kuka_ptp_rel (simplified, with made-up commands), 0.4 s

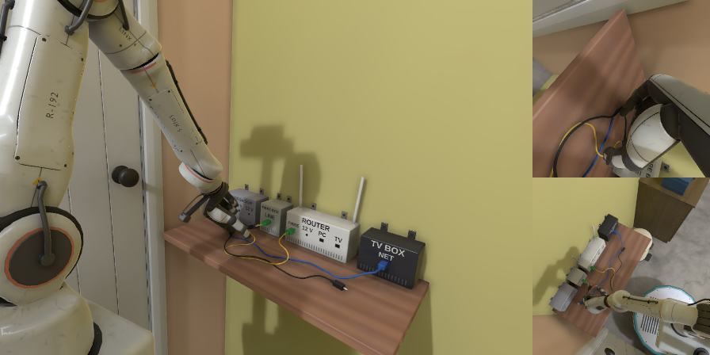R joints 0 10 133 -49 -12 -22, 618 1 850, 51 -47 -72, 47 86 -22, 46, tips 21 20 177, 21 112 178, 9 62 105, -14 57 94, -30 55 85. Torso joints 453. Base. Camera -111 -432 1228, 88 41 -23, 44 -90 5

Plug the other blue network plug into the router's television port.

PTP_REL {A1 -0.99, A2 -1.21, A3 0.63, A4 0.08, A5 0.97, A6 0.22}
GRIP(47.4)
SET_index({index_x -0.1, index_y 1.1, index_z -1.1})
